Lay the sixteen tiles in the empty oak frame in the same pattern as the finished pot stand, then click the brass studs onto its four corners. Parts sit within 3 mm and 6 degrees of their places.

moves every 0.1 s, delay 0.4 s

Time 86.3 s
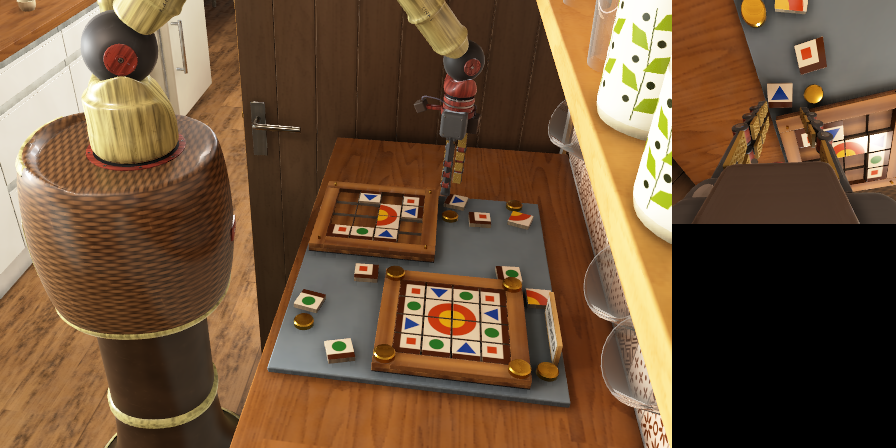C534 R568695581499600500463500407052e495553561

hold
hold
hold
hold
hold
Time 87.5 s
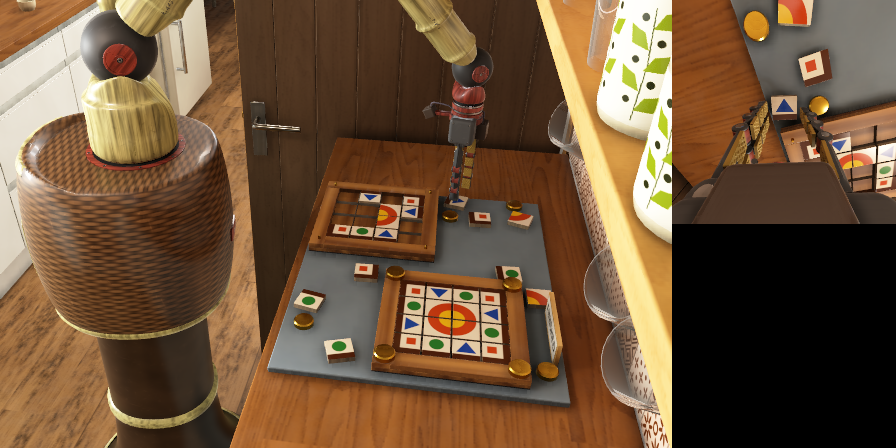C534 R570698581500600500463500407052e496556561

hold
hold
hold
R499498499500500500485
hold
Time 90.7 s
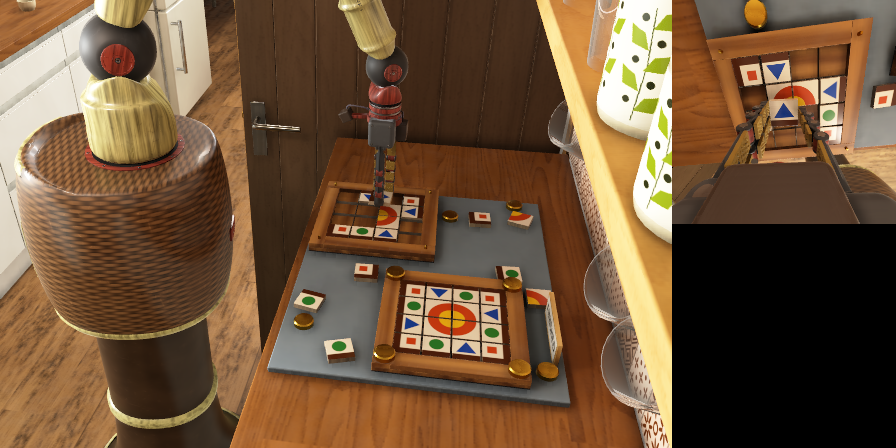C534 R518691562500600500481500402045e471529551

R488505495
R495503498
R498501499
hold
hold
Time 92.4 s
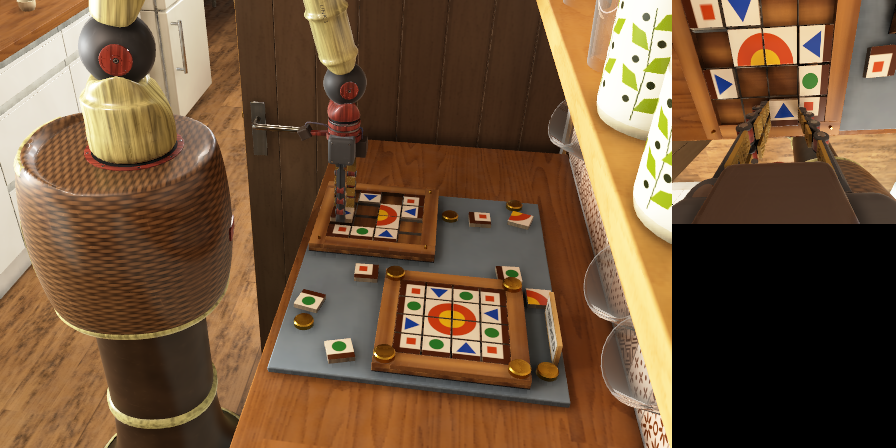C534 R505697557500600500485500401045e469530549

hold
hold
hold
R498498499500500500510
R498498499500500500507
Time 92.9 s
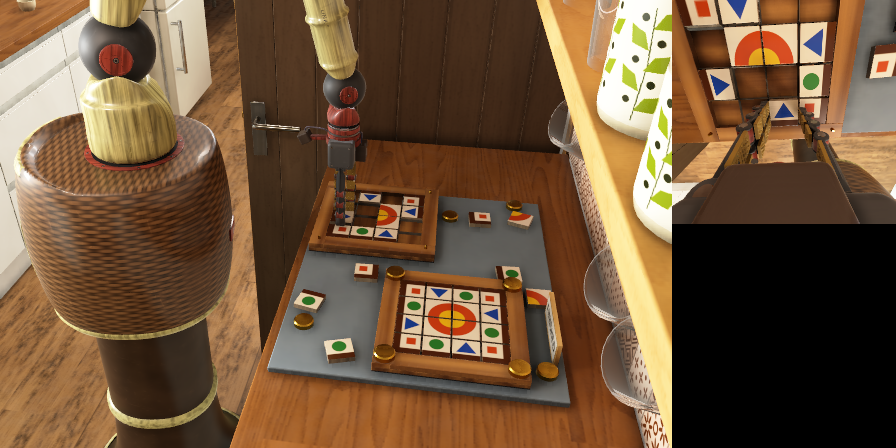C534 R505698557500600500485500401045e470531550

hold
hold
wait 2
R499497499
R499493499
R499489498
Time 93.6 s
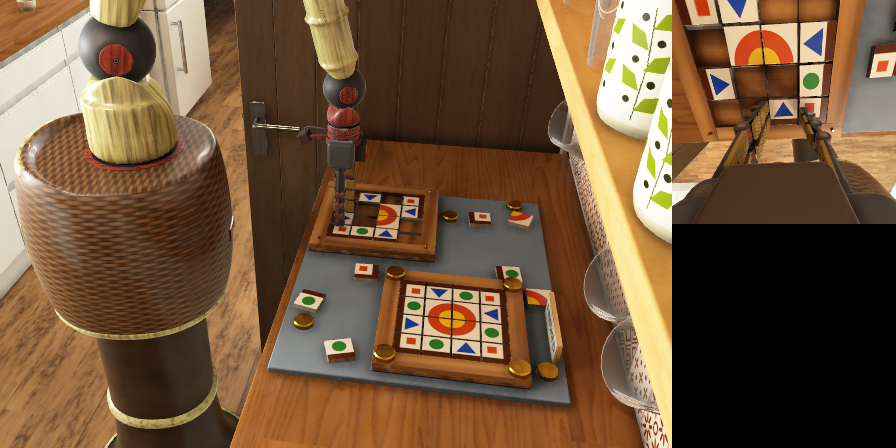C534 R504698557500600500485500401052e470531550

R499486496
R499487489500499500500
R500489480500498499500
R499493468500497500500
R499496456500496500500
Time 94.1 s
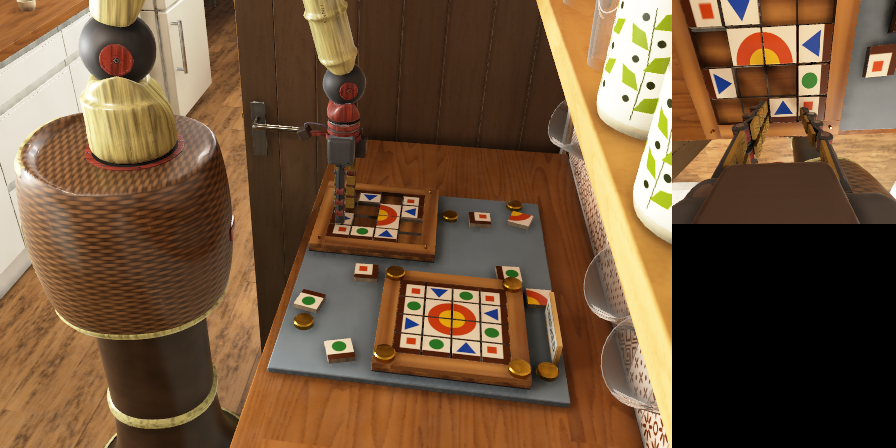C534 R504695557500600500485500401052e467528549

R499498448500495500500
R498499445500495500500
R498499444499495500500
R498499444499495500500
R498499444499495500500
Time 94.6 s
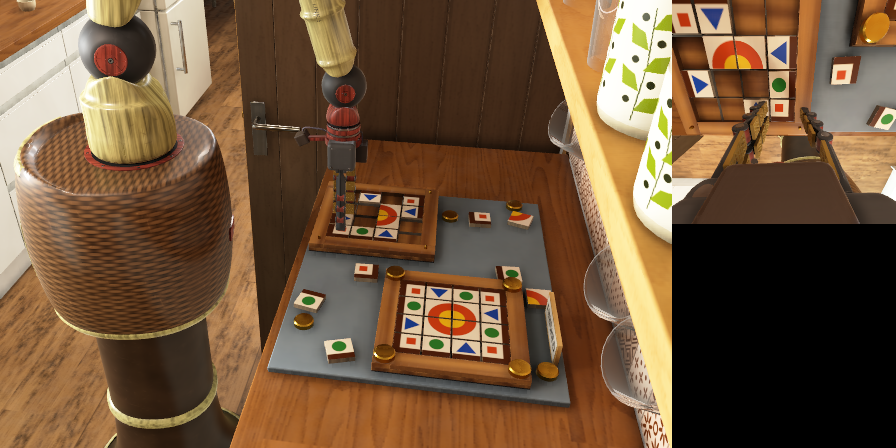C534 R504692535500600501492501400052e466526537

R498498443499494500500
R498498443498494500500
R498499443498495500500
R498500444499495500500
R499499444499495500500
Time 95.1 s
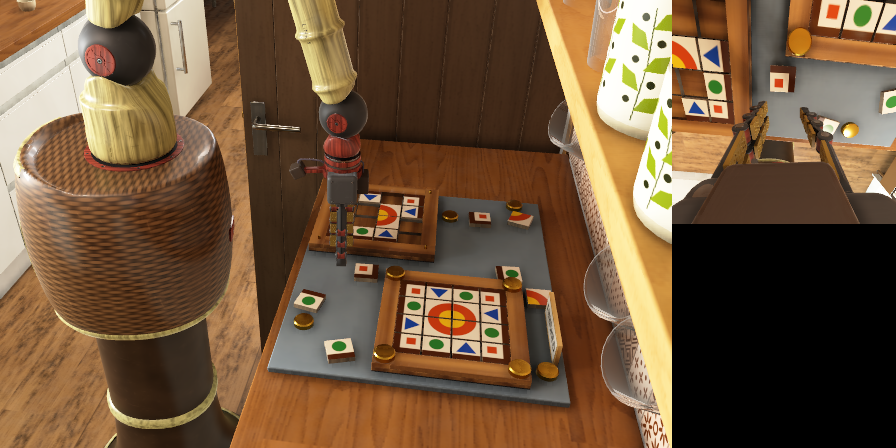C534 R504692508500600502501502400052e465526518

R499500445498495500500
R499501447498495500500
R498504454499495500500
R499506464499496500500
R499506477
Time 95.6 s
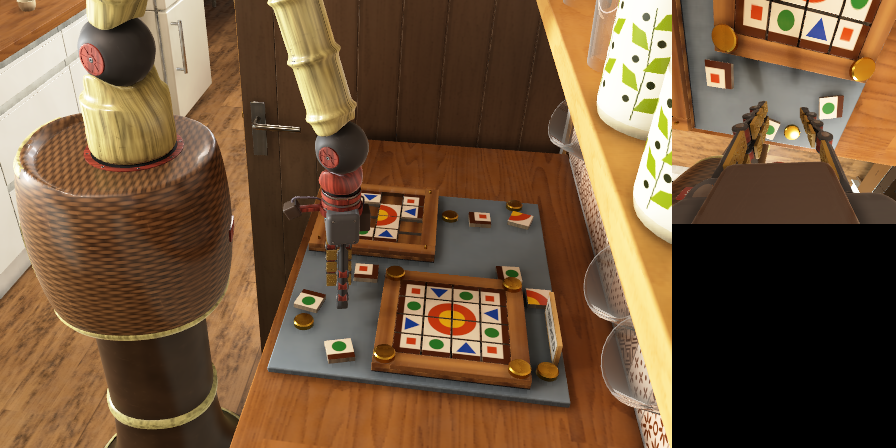C534 R503692478500600501511501401052e463529501

R499505488498499500500
R499503496
R499502500
hold
R499499501500500500500
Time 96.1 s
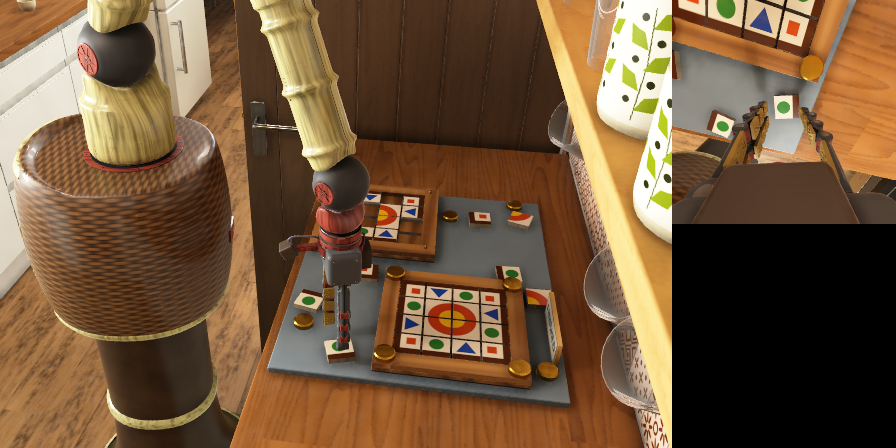C534 R503696460500600500517500401052e463534491

hold
hold
hold
hold
R499498503
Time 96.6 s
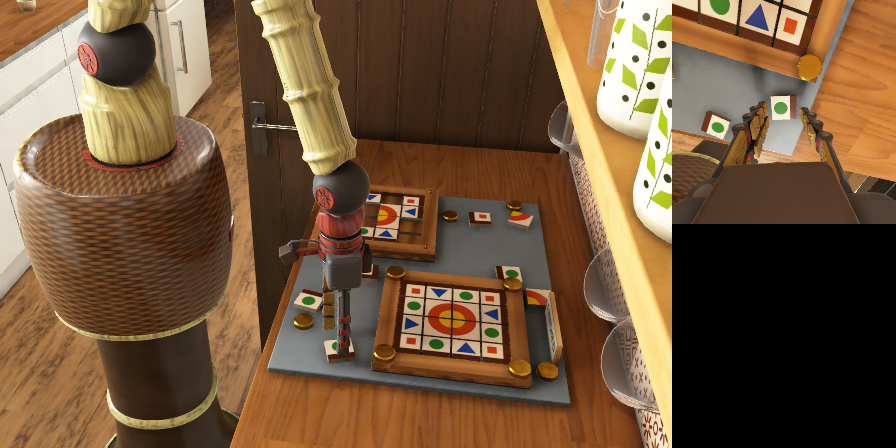C534 R503696460500600500517500401052e464535491

hold
hold
hold
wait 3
R499502501
R499506500
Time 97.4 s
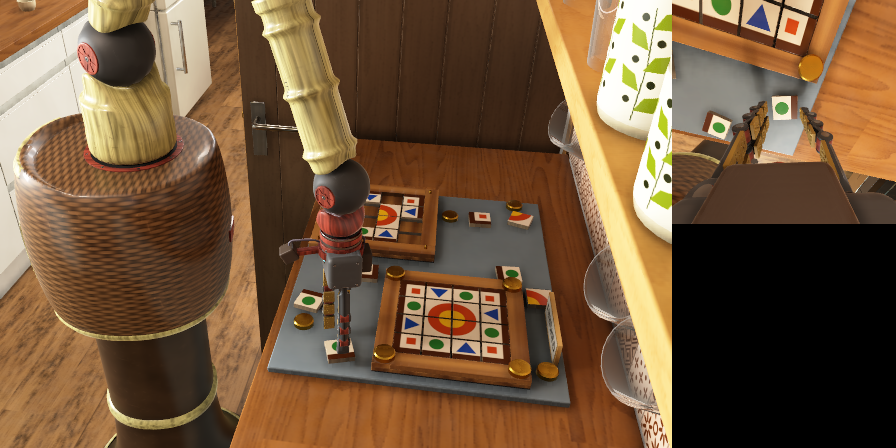C534 R503696461500600500517500401052e464535491

R499510500
R499511500
R498509500
R499504500
R499501501
hold
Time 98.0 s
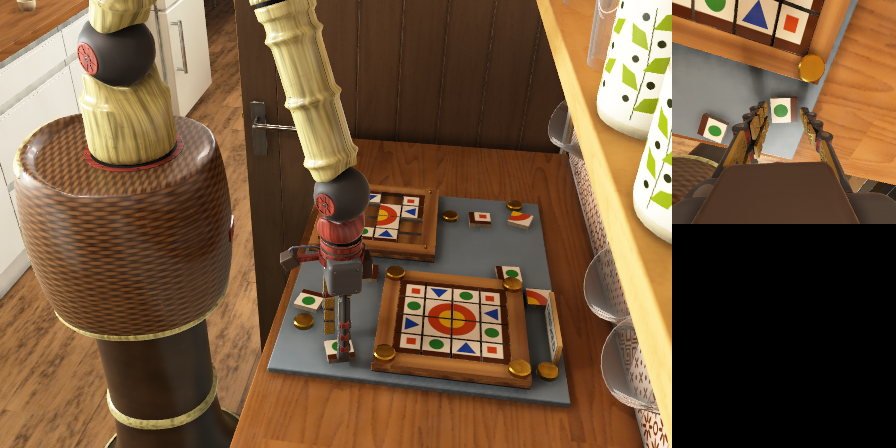C534 R503701461500600500517500401052e466538489

hold
hold
R499498501500500500485
hold
hold
hold
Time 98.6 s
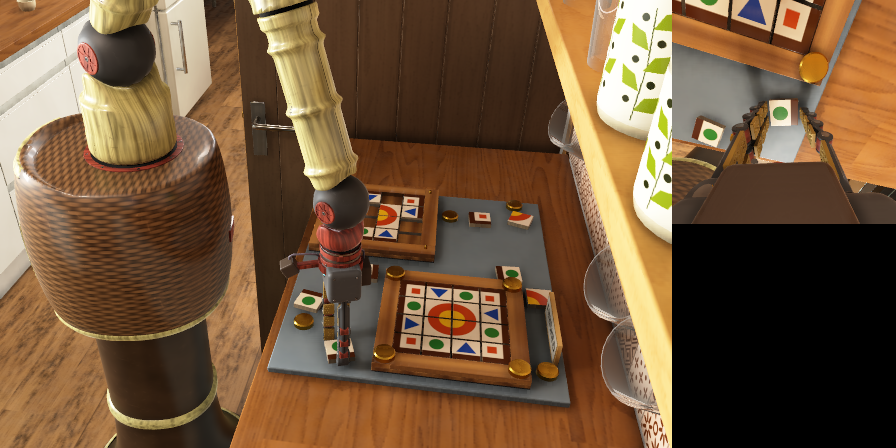C534 R503702460500600500517500401052e467540489

hold
hold
hold
hold
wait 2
R499496501
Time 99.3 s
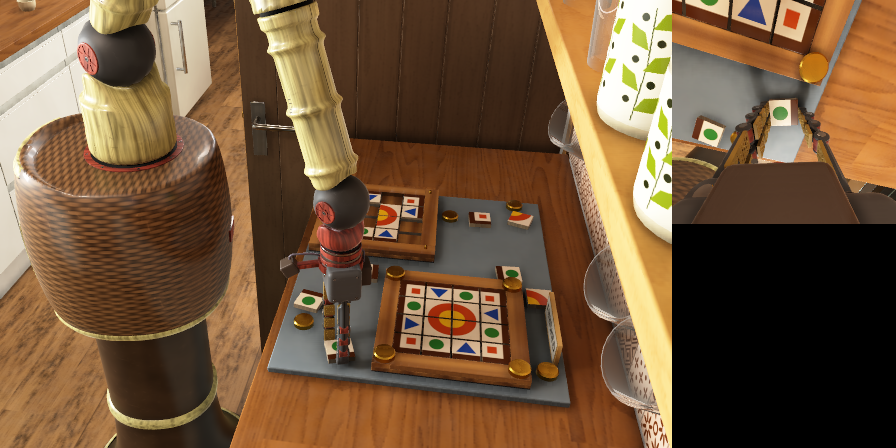C534 R503702460500600500517500401045e467540489

R499491501
R500485501
R500479503
R502477509500497500500
R505478518500493500500
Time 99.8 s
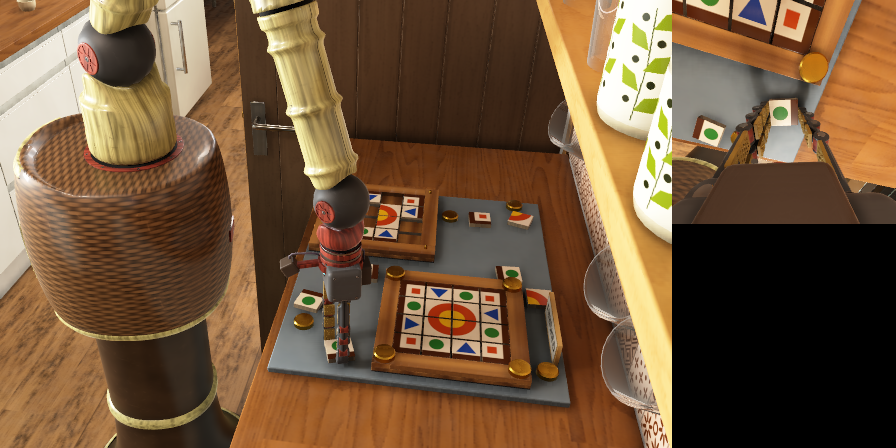C534 R503700461500600500517500401045e466539489

R510483528500489500500
R514490537500486500500
R517496543500484500500
R518498546501482500500
R518498548501481500500
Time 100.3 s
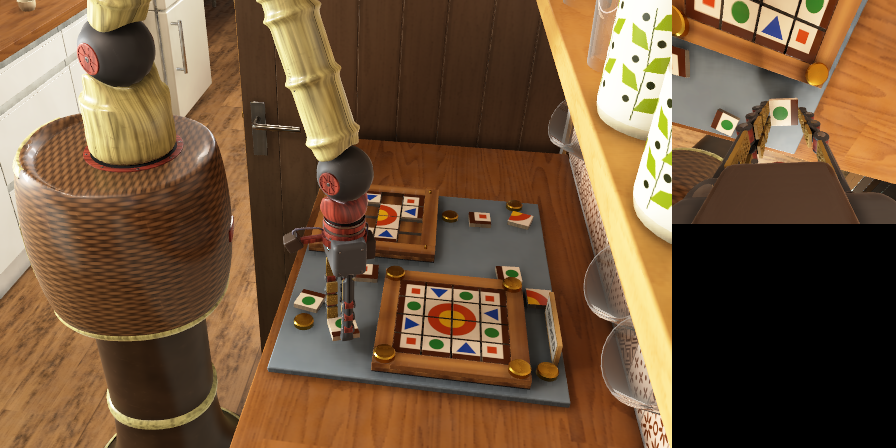C534 R506691467500600500526500403045e463531497

R517498548501481499500
R517499548501482499500
R517499548501482500500
R518499548501481500500
R519499548501481500500
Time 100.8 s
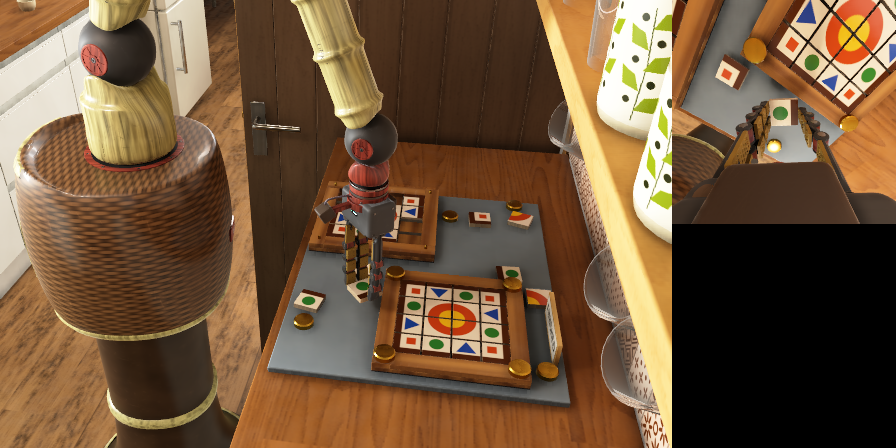C534 R517690494500600499559499419045e469530511

R518498548501481500500
R518498547501481499500
R518498547501482499500
R518499547501482500500
R519499546501482500500
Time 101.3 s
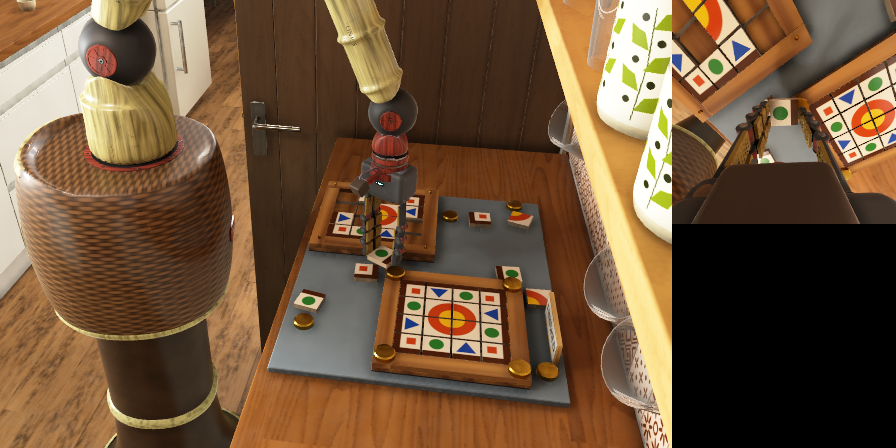C534 R526690517499600499581500441045e475531526

R518501544502482500500
R516503538502484499500
R512505530501488499500
R507505520501492499500
R503505509501496500500
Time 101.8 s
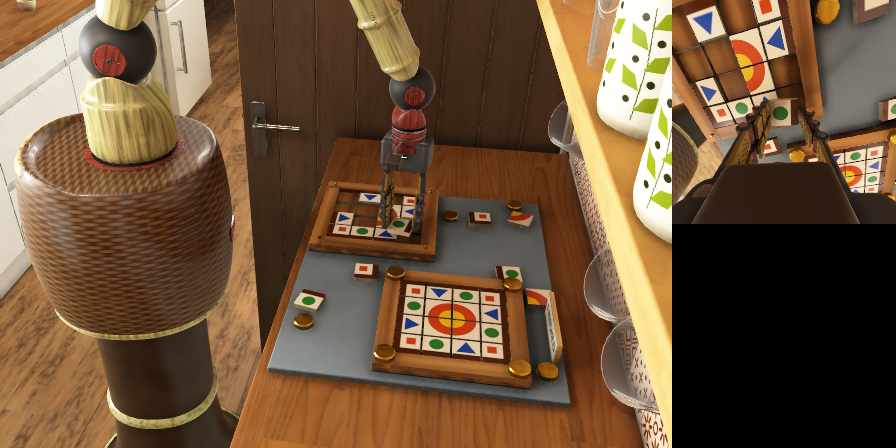C534 R537691545499600499597501475045e480534540

R501503502501498500500
R500501500
hold
hold
hold
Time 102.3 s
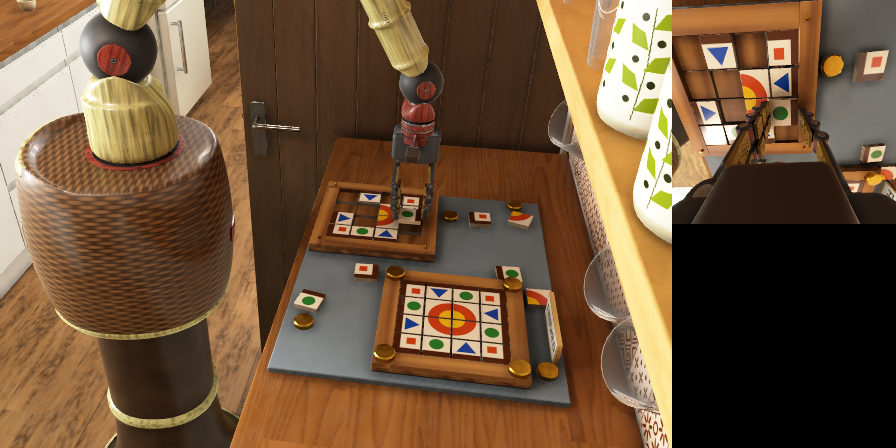C534 R541694553499600500599501485045e483538545

hold
hold
hold
R499499497
R499499496
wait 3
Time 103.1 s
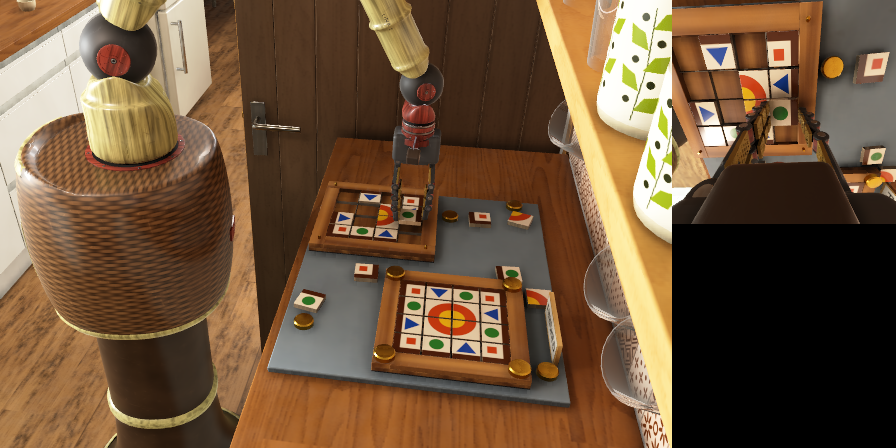C534 R541695552500600500599500485045e483538545

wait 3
R499500498
R499503497
R499504498
R500504499500501499500
R500503499
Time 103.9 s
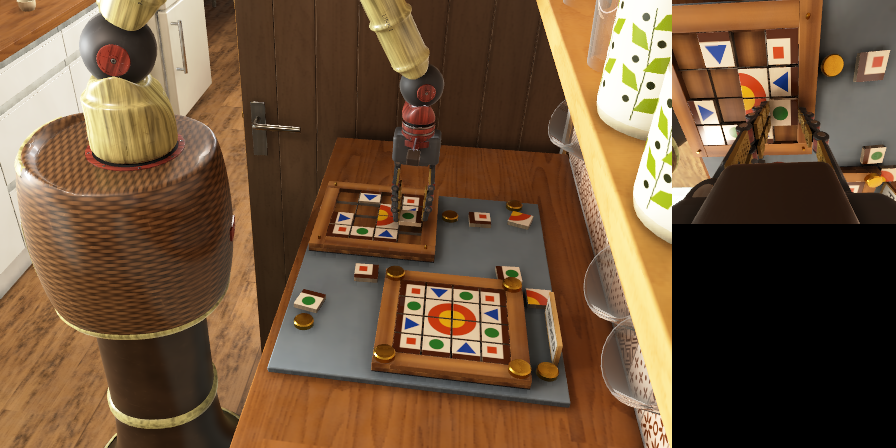C534 R541695552500600500599500485045e483538545

R499502499500500500500
R499500499
hold
hold
R499499499500500500510
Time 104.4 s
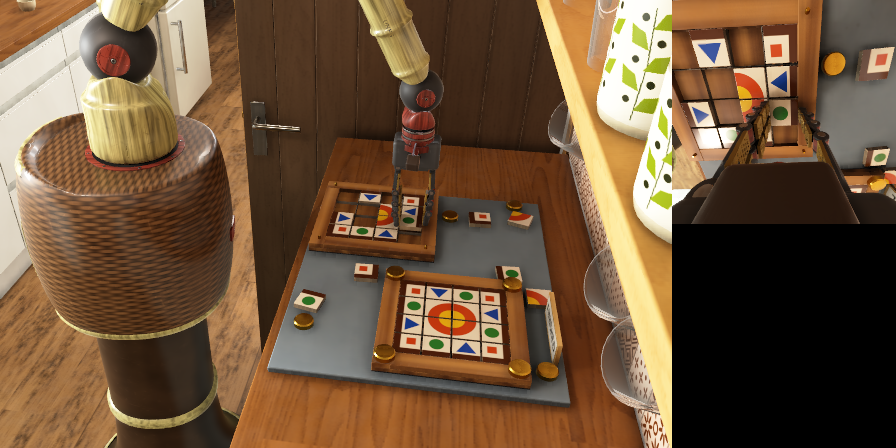C534 R541698552500600500599500484045e485540545

R499499499500500500507
hold
hold
hold
hold
R499498499
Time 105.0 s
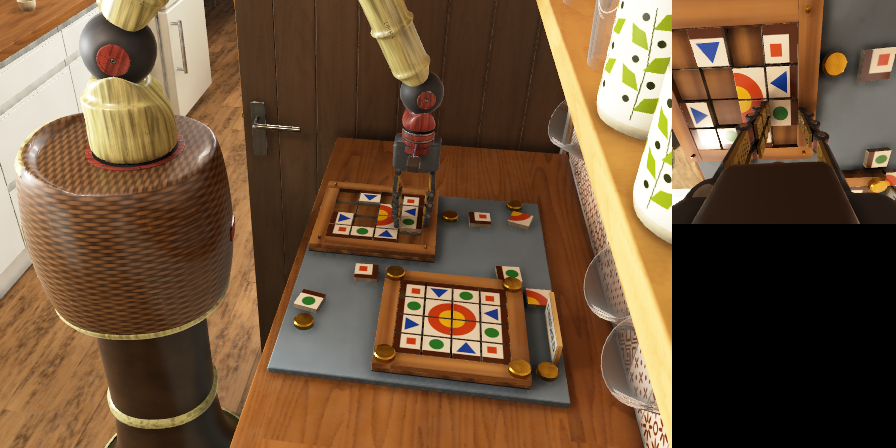C534 R541698552500600500599500485045e485541545

R499495499
R499491499
R500487498
R503486495
R510488489
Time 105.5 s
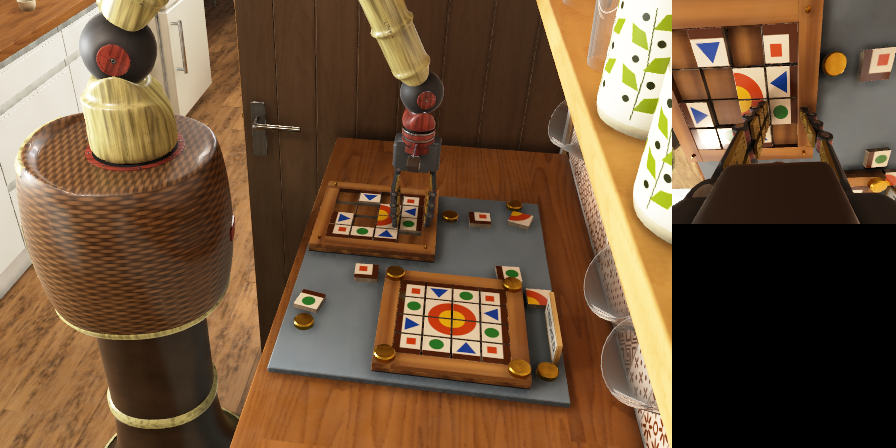C534 R541697552500600500599500485052e485540545

R518492483500499500500
R527496476500498500500
R535497470500498500500
R537499466500498500500
R539498465500498499500
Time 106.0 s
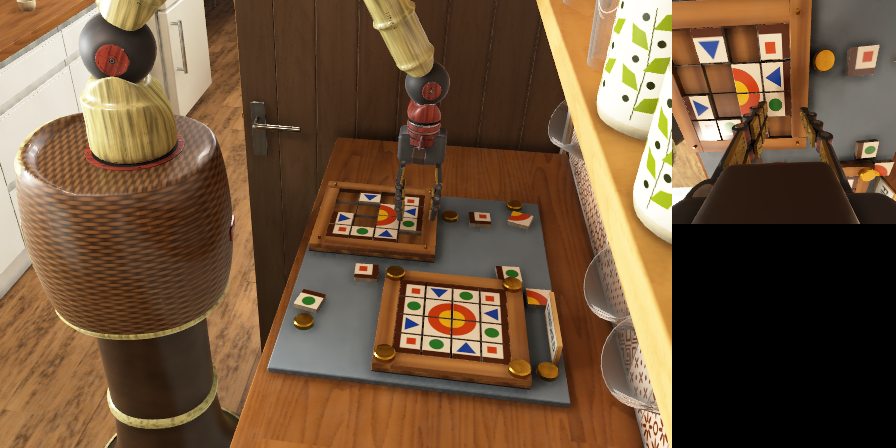C534 R545692548500600500599500485052e484538542

R539498464500498499500
R539498464500498499500
R538500466499498499500
R536502468499498499500
R529504474500498499500
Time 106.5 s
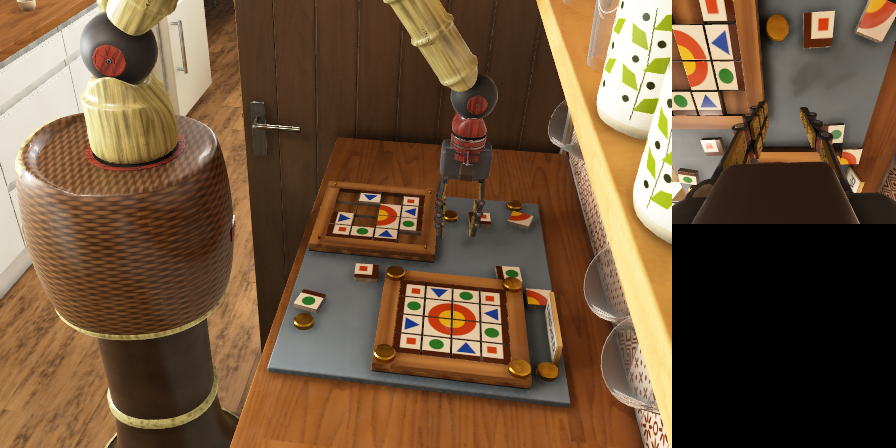C534 R568692528499600501599501490052e493547533

R521506481
R511505489499499499500
R504504495
R501501499
R499500500
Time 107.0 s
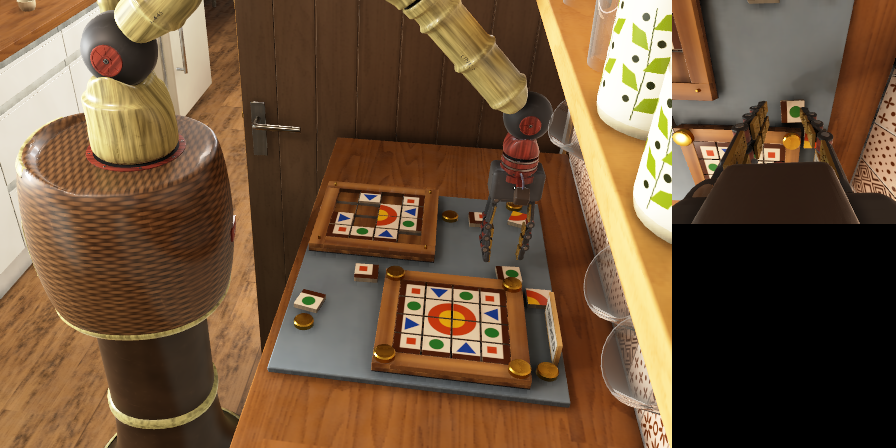C534 R584694515499600501600501493052e502559524

hold
R499499500
hold
hold
hold
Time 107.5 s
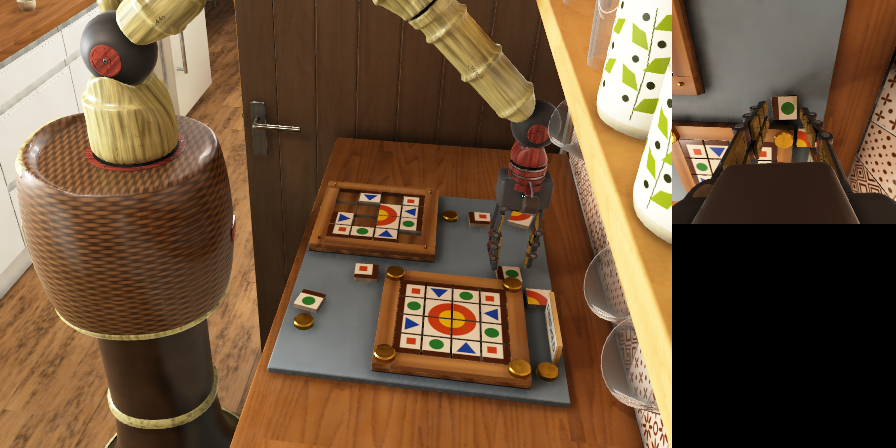C534 R586696513500600500600500493052e503561524

hold
R498498501
hold
R499498501
hold
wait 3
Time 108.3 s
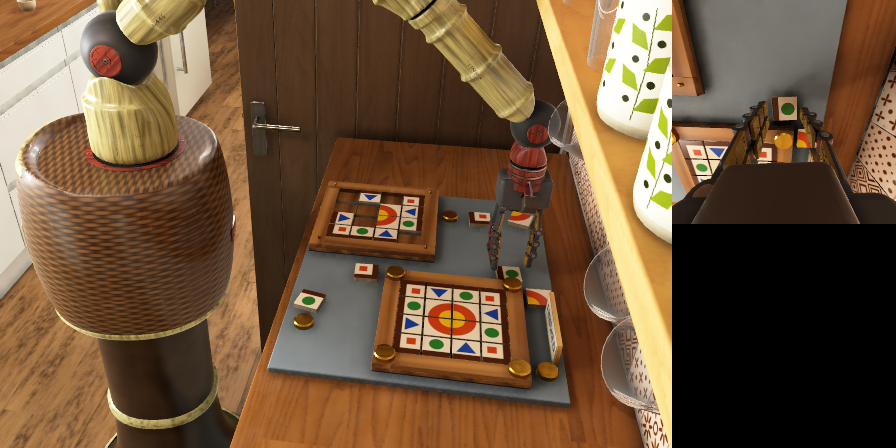C534 R586696514500600500600500493052e503561524

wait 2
R499502499
R499506499
R499509499
R499510499
R498508499
R498505500
R499501500
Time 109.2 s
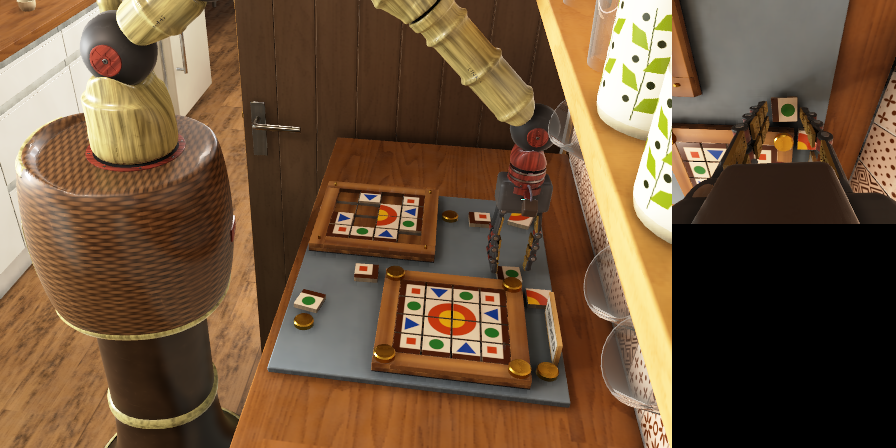C534 R586699514500600500600500493052e504563524

hold
hold
R499498500500500500485
hold
hold
